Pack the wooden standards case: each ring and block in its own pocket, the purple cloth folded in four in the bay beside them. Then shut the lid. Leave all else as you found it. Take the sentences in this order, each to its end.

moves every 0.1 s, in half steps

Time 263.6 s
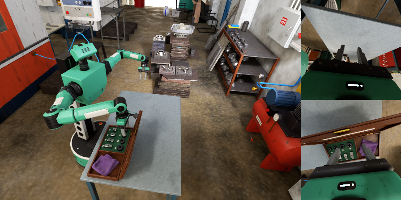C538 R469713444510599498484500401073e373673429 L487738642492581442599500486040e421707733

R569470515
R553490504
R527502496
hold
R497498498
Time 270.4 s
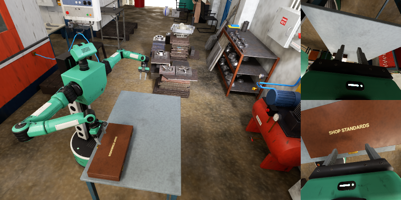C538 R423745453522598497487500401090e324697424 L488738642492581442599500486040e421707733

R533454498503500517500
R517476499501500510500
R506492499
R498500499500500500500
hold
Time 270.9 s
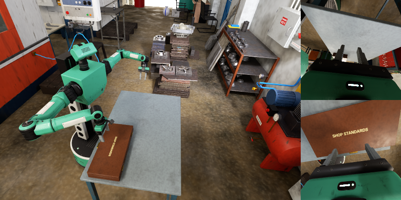C538 R428739452513599498487500401090e334693422 L487738642492581442599500486040e421707733

hold
hold
hold
hold
hold
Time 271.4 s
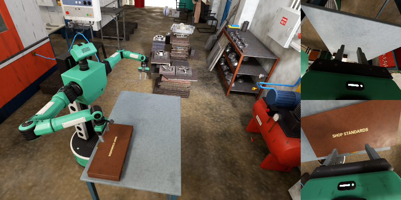C538 R428739452514599498487500401090e334693422 L487738642492581442599500486040e421707733

hold
hold
hold
hold
hold
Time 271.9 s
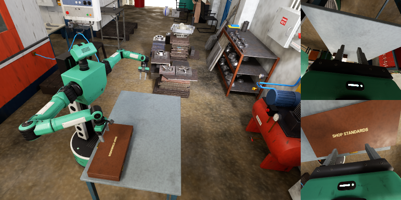C538 R428739452514599498487500401090e334693422 L487738642492581442599500486040e421707733

done
